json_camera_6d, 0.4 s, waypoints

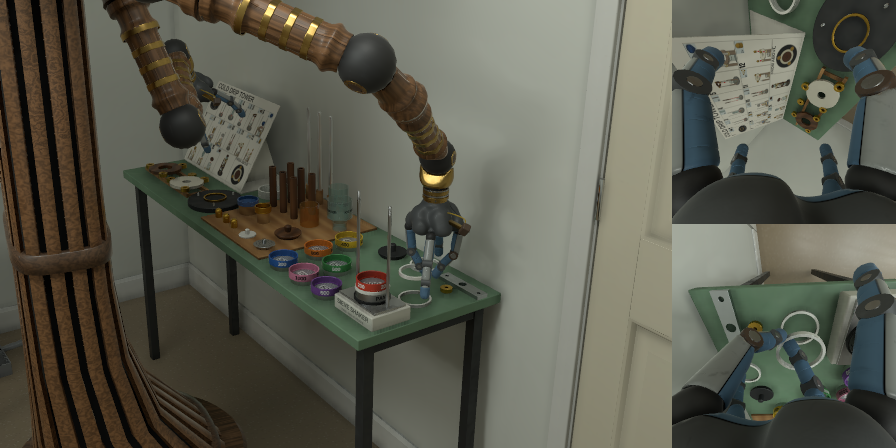R 226 110 2059, 0 93 38, -97 -9 22, 0, tips 0 -8 179, 120 0 176, 0 11 179, -117 0 176. L -392 -312 2651, 19 56 81, 11 81 -58, 195, tips 0 110 179, 110 0 179, 0 -110 179, -110 0 179. Base. Camera 951, 0 -93 -37
{"right": {"position": [0.226, 0.110, 2.059], "rotation": [-0.237, 0.367, -0.900, -0.972, -0.089, 0.219], "gripper": 0.000, "thumb": [0.000, -0.008, 0.179], "index": [0.120, 0.000, 0.176], "middle": [0.000, 0.011, 0.179], "ring": [-0.117, 0.000, 0.176]}, "left": {"position": [-0.392, -0.312, 2.651], "rotation": [0.976, -0.197, -0.091, 0.109, 0.806, -0.582], "gripper": 0.195, "thumb": [0.000, 0.110, 0.179], "index": [0.110, 0.000, 0.179], "middle": [0.000, -0.110, 0.179], "ring": [-0.110, 0.000, 0.179]}, "base": [0.000, 0.000, 0.000]}

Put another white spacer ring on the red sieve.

{"right": {"position": [0.220, 0.048, 2.069], "rotation": [-0.495, 0.323, -0.806, -0.869, -0.194, 0.456], "gripper": 0.000, "thumb": [0.000, 0.004, 0.171], "index": [0.120, 0.000, 0.176], "middle": [0.000, -0.006, 0.168], "ring": [-0.116, 0.000, 0.176]}, "left": {"position": [-0.392, -0.312, 2.651], "rotation": [0.976, -0.198, -0.092, 0.109, 0.806, -0.582], "gripper": 0.195, "thumb": [0.000, 0.110, 0.179], "index": [0.110, 0.000, 0.179], "middle": [0.000, -0.110, 0.179], "ring": [-0.110, 0.000, 0.179]}, "base": [0.000, 0.000, 0.000]}
